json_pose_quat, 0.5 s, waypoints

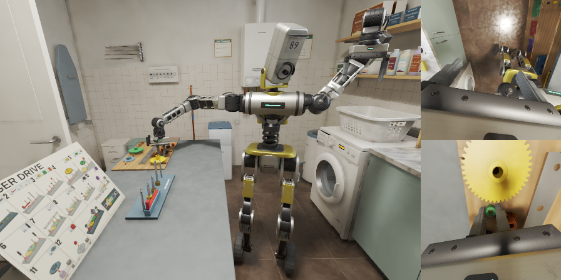R 190 -639 25, 0 0 -100, 51 -86 0, 19. L 229 332 466, 0 0 -100, 0 -100 0, 110. Base. Camera 1208 17 507, -90 -30 -32, -30 95 -3
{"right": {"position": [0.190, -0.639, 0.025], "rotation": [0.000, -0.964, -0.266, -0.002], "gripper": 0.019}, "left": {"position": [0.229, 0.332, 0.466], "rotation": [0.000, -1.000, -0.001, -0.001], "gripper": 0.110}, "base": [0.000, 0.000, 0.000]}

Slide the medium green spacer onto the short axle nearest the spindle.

{"right": {"position": [0.204, -0.633, 0.140], "rotation": [0.001, -0.965, -0.262, 0.000], "gripper": 0.000}}
